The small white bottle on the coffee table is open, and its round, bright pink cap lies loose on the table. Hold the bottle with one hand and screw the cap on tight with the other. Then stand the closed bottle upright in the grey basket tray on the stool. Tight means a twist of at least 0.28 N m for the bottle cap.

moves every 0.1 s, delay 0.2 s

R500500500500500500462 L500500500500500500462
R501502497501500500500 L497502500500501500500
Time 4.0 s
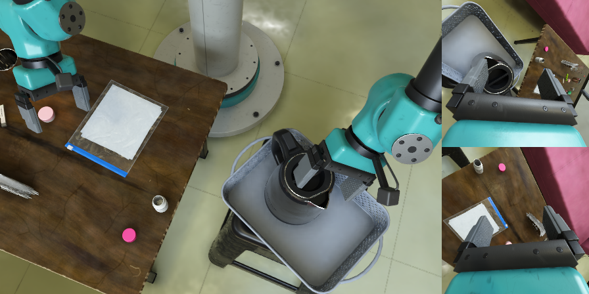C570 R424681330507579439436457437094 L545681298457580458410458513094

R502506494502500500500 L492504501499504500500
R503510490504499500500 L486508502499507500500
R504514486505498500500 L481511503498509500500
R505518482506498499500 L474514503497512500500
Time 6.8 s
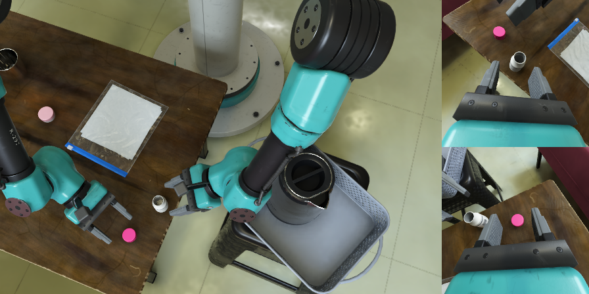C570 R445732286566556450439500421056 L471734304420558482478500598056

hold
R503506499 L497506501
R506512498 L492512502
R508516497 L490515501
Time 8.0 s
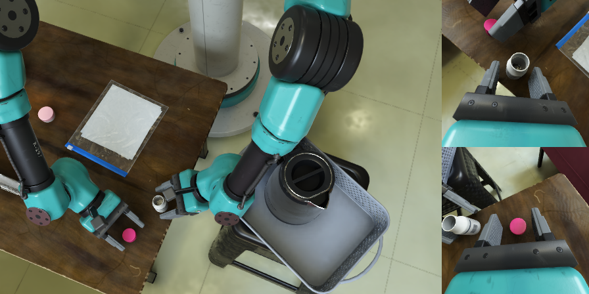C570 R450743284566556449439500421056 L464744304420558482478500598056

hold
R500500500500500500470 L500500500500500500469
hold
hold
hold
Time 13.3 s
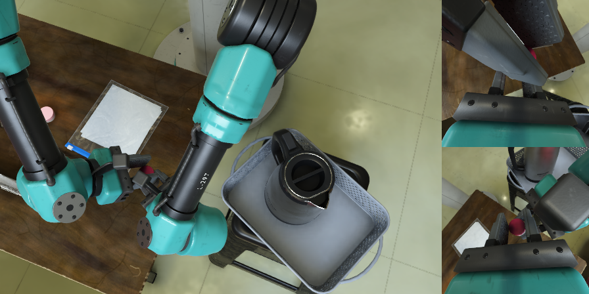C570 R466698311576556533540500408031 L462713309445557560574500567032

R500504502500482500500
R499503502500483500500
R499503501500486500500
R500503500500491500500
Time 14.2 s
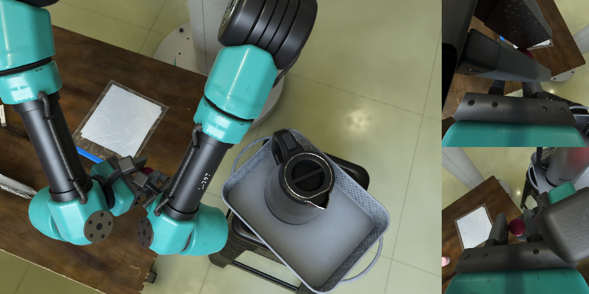C570 R466700311562556555567500426031 L462713309444557560573500568032

R501501499500516501500 L501498501500485500500
R501501498500518501500 L500498501500483500500
R501501498500519500500 L500499501500482500500
R501501498499519501500 L500498500500482501500
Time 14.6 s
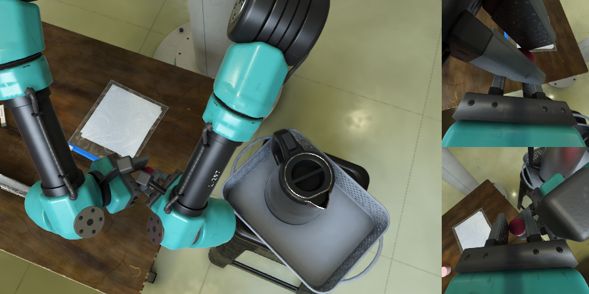C570 R466700311571555544553500415031 L462713309435557549560500580032

R501501498499519501500 L500498501499482501500
R501501498500518500500 L500498501500482501500
R501502498500519500500 L500499501500482501500
R501502498500519500500 L500499501500482501500
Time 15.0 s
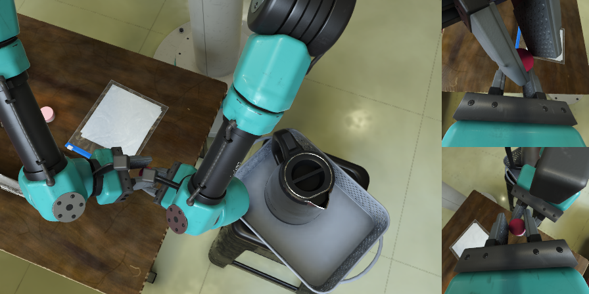C570 R466700310580556523528500404031 L463713310423558529535500594032

R501501498500519500500 L500498501500482500500
R501501498500519500500 L500498501500482500500
R501502498500518500500 L499498501500482501500
R501502498500519500500 L499498501500482501500
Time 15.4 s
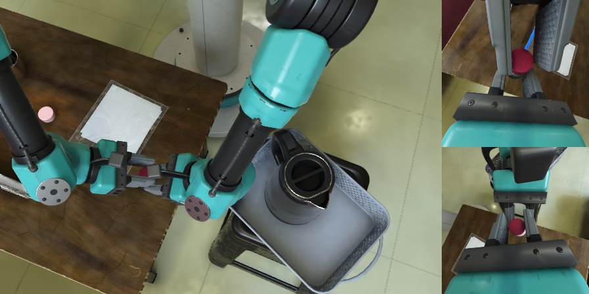C570 R466700309583556500500500400031 L463713310419558507508500600032

R501502498500519500500 L499499501500482501500
R501502499500519500500 L499499501499482501500
R501501498500519500500 L499498501499482501500
R501501498500518500500 L499498501499482501500
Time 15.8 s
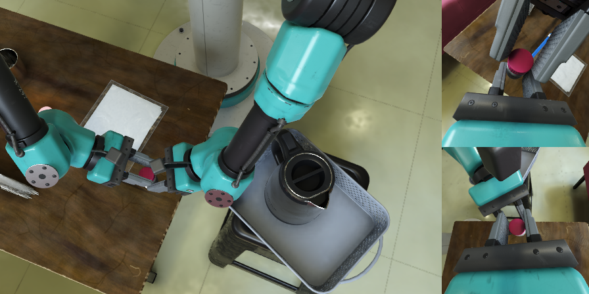C570 R466700309580556477473500404031 L463713311420558484480499598032

R500502498500518499500 L498498501499482501500
R500502498500519499500 L498498501499482501500
R501502498500519500500 L498498500499482501500
R501502498500518499500 L499498500499483501500
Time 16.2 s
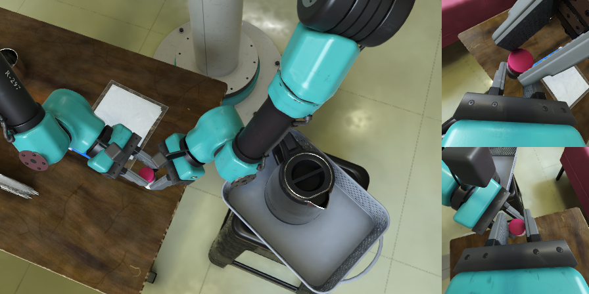C570 R465700308571556457448500415031 L463713311427558463454499589032

R500502499500517499500 L499499500498484500500
R500502499500514499500 L498499500498487500500
R500503500500508499500 L499499500499492501500
hold
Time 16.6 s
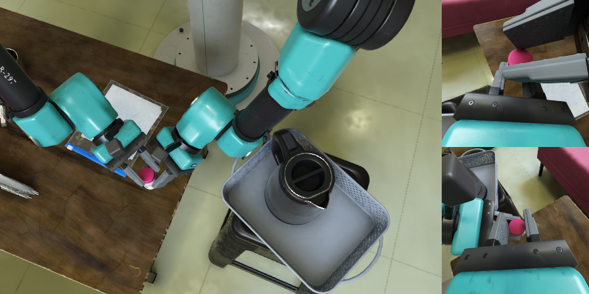C570 R465700307557556440427500431031 L463713311439558446433499574032

hold
hold
R500501500500500500513
R500500500
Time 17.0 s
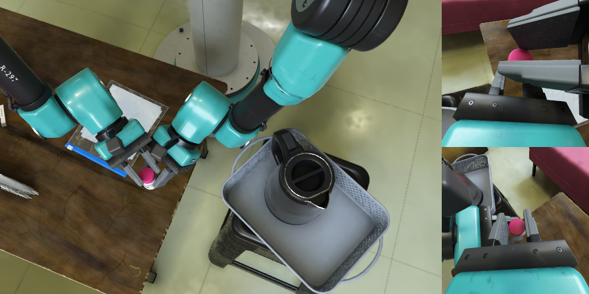C570 R465700307554556437424500434031 L463713311442558443430499571032

L500499500499500500500
R500499500 L500500500500501500500
R500498501500496499500 L500500500500505500500
R501498501500490500500 L500500500500509500500
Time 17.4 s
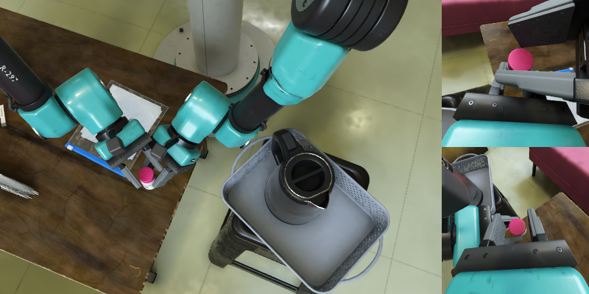C570 R465700307554556437425500434044 L462713311441557443431500572032

R501498501500485500500 L500501500500515500500
R502497502501481500500 L501501500500519500500
R501498502501480500500 L501500499500520500500
R501499501500480501500 L501500499500520499500
